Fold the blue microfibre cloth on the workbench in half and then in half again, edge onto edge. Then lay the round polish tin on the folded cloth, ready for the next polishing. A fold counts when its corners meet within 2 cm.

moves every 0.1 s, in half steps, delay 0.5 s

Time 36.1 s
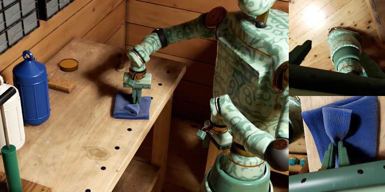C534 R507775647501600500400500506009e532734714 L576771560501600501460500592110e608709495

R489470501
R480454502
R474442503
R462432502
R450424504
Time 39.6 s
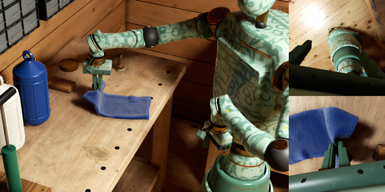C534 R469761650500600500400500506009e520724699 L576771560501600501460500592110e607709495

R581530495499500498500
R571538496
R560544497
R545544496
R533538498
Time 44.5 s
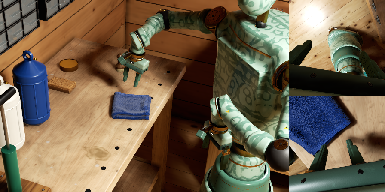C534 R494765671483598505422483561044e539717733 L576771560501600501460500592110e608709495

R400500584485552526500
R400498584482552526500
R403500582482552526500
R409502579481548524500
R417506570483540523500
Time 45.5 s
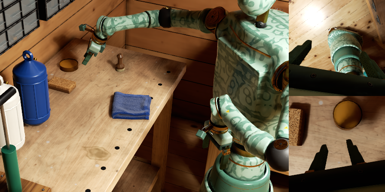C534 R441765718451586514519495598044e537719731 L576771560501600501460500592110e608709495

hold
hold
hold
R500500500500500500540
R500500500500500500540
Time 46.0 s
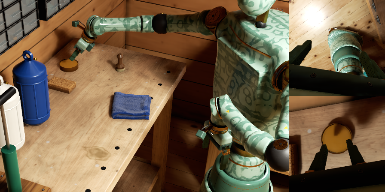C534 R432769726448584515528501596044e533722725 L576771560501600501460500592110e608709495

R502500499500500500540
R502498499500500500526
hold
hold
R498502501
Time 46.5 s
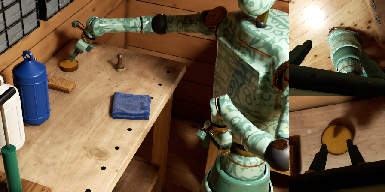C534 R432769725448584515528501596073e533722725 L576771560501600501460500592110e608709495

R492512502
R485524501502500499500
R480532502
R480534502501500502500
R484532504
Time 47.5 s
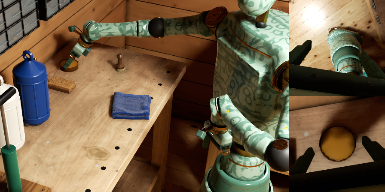C534 R427778726448584515528500596110e528725717 L576771560501600501460500592110e608709495

hold
hold
R501498502500500500460
R501498502500500500460
R500498500500500500460
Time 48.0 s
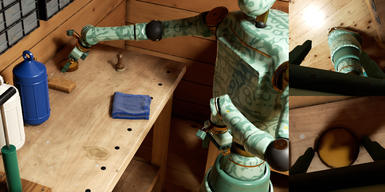C534 R426781726448584515528500596110e526725714 L576771560501600501460500592110e608709495

R502498499500500500490
R502498499500500500490
R502498499500500500490
R500498500
hold
hold
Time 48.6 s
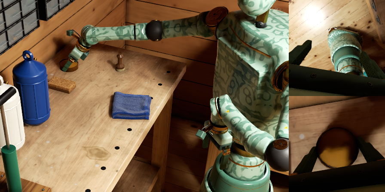C534 R426781727448584515528500596089e526725714 L576771560501600501460500592110e608709495

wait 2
R504486500
R508472498
R513454495502498499500
R523444488501494497500
R538442470501484493500
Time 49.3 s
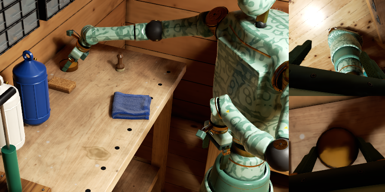C534 R426781727448584515528500596089e526725714 L576771560501600501460500592110e608709495

R554450452502474487500
R568466433503460485500
R579482419502450483500
R585492413502444483500
R586496412500444484500
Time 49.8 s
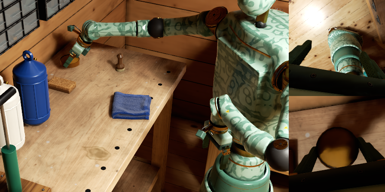C534 R431770723449585513523498597089e531723722 L576771560501600501460500592110e608709495

R586498410499442485500
R585498413498442488500
R585496413495442491500
R586496410493442492500
R586496410493442495500
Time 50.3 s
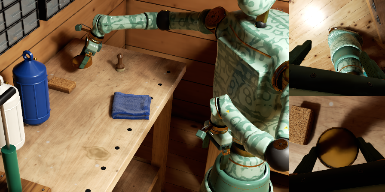C534 R448765705457590498484495599089e540719734 L576771560501600501460500592110e608709495

R586496410490442499500
R585496413489442501500
R583496414489444504500
R583496414485444506500
R581498415483446507500
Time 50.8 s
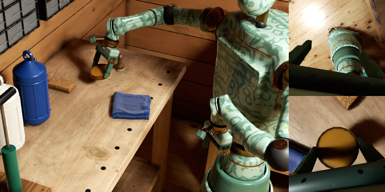C534 R470765682472593476437501577089e544715738 L576771560501600501460500592110e608709495

R571506425484454509500
R560516438486462508500
R542530456489474506500
R523538476493486504500
R510536493496494502500
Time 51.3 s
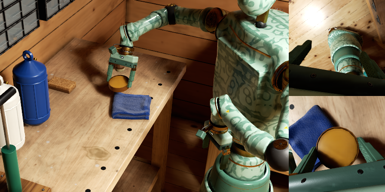C534 R494764657488588454405503532089e546718739 L576771560501600501460500592110e608709495

R504524498
R500512500
hold
hold
hold
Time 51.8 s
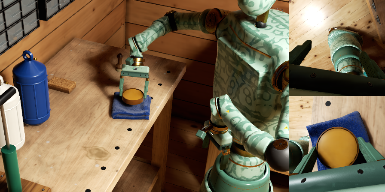C534 R503772647494584446401500511089e547725737 L576771560501600501460500592110e608709495

R501500502
R501504502
R500508500
R502510499
R502510499
R500508500
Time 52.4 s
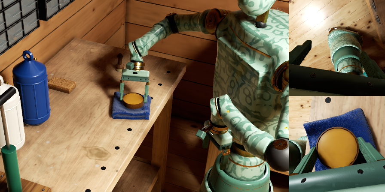C534 R503774647494584446401500511089e548726736 L576771560501600501460500592110e608709495

R501496502
hold
hold
hold
R502498499
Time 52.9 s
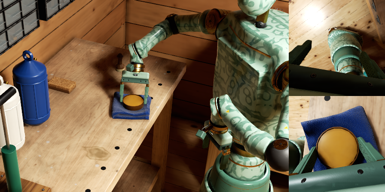C534 R503777647494584446401500511089e548727736 L576771560501600501460500592110e608709495

hold
R502500499500500500521
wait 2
R500498500
R500494500
R499484503
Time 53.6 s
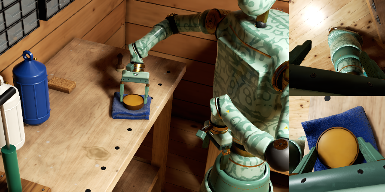C534 R503776647494584446401500511091e548727736 L576771560501600501460500592110e608709495

R501466506
R502448512503500501500
R504430520513500500500
R509414534528500496500
R511414542538500495500
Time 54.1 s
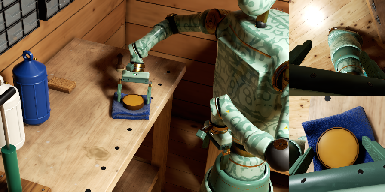C534 R503775647494584446401500511110e548726737 L576771560501600501460500592110e608709495

R512432543545500494500
R510452540543500495500
R507468530535500497500
R503480519524498498500
hold
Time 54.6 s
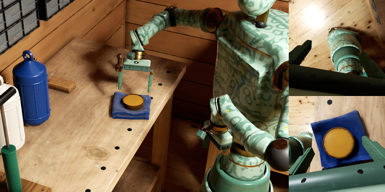C534 R505756654495592461401500511110e543715738 L576771560501600501460500592110e608709495

R501498502
hold
hold
hold
R505504502501512497460
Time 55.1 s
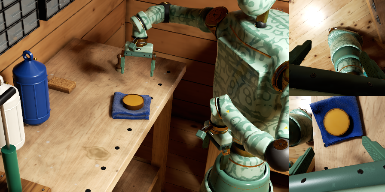C534 R506748660498599486401499511110e536711733 L576771560501600501460500592110e607709495

R513508502500526496460
R518512504500538496460
R521514505499548494460
R523518505498558492460
R528522505497566490482
R528526505499570489500
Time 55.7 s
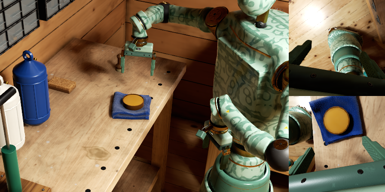C534 R507749661499599486401501517090e536711733 L576771560501600501460500592110e608709495

R528528505499570489500
R528530505499570489500
R526532506496570489500
R523534505497566490500
R523532504499560489500
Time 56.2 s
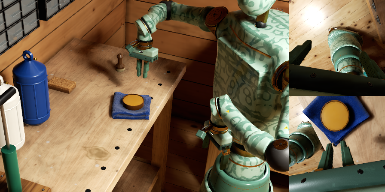C534 R513754662498599486423507563019e540709737 L576771560501600501460500592110e608709495

R518530504500550491500
R514526504499542494500
R510518501498530496500
R507512501498520496500
R504506500499510498500
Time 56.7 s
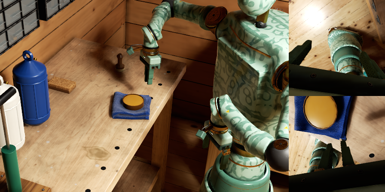C534 R520763663499599486475513596019e543708740 L576771560501600501460500592110e608709495

hold
hold
hold
R502512499
R504532498
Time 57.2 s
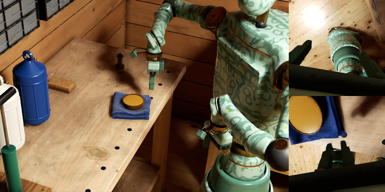C534 R523768664499599485506515599019e545708741 L576771560501600501460500592110e608709495

R507548496500498500500
R507552496
R505548497
R504538498
R502526499
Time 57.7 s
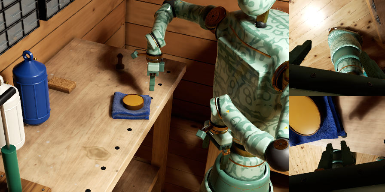C534 R523772664499599485506515599019e545709741 L576771560501600501460500592110e608709495

R500514500
hold
R500510500
R500508500
R500506500
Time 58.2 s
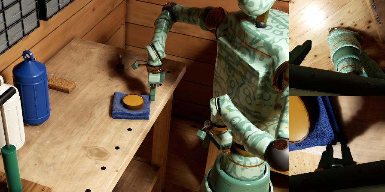C534 R524782663499599485505515599019e545714739 L576771560501600501460500592110e608709495

hold
hold
R500506500502500499500
R500508500506500499500
R500508500506500499500
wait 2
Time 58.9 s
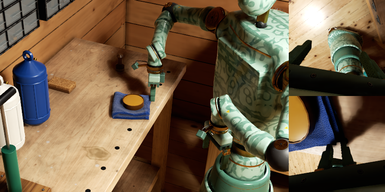C534 R524782663499599486505514599019e545714739 L576771560501600501460500592110e608709495

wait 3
R500508500504500498500
R500508500511500499500
R499506503512500498500
hold
R500506500
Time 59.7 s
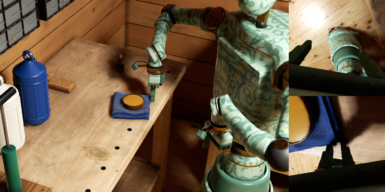C534 R524782663499599489505511599019e544716738 L576771560501600501460500592110e608709495

R500508500
hold
hold
hold
R501508502496500500500
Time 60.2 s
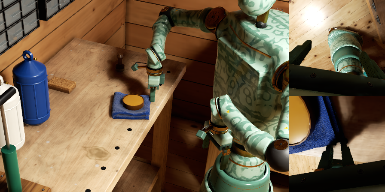C534 R524782663500600496506504600019e541718735 L576771560501600501460500592110e608709495

hold
R501506502497500499500
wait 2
R500508500501500497493
R501508502
R500508504
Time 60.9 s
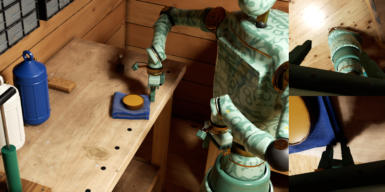C534 R524782663499600493506507600019e542717736 L576771560501600501460500592110e608709495

R501508506500500500500
R502508508
hold
R501508506
hold
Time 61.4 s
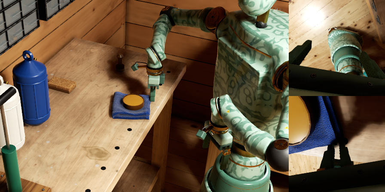C534 R524782663499600493506507600013e542717736 L576771560501600501460500592110e608709495

hold
R499496503
R500492504
R500478504
R499460503
R494450501
R491448500
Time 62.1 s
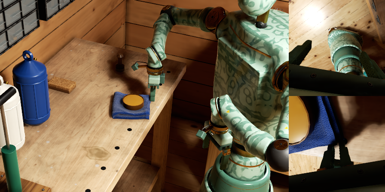C534 R524782663499600492505508600012e543717737 L576771560501600501460500592110e608709495

R489456501
R492470502
R496484500
hold
hold
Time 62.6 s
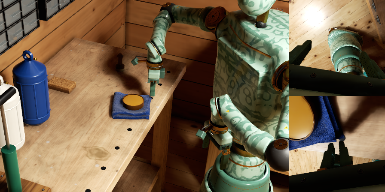C534 R523774664499600493506507600012e542712738 L576771560501600501460500592110e608709495

hold
hold
hold
R501502502
hold
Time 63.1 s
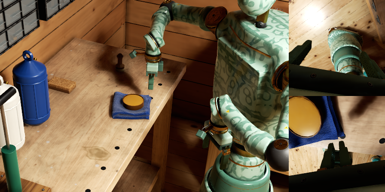C534 R521768664500600493506507600012e541711738 L576771560501600501460500592110e608709495

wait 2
R504512500497500499508
R510534501495500498500
R511550503494500501500
R509554504
R507548501
R504540498
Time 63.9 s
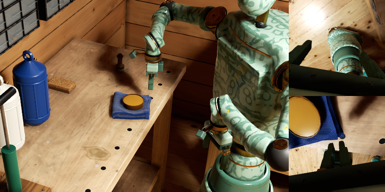C534 R522770664500600492506508599020e542711738 L576771560501600501460500592110e608709495

R500528500
R500516500
hold
R501510502
R501508502
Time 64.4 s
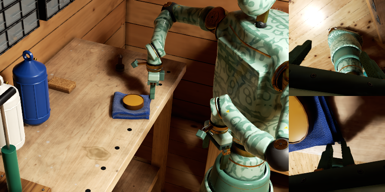C534 R524782664499599490506510599020e544715739 L576771560501600501460500592110e608709495

R501506502
hold
hold
R501506502501502497492
hold
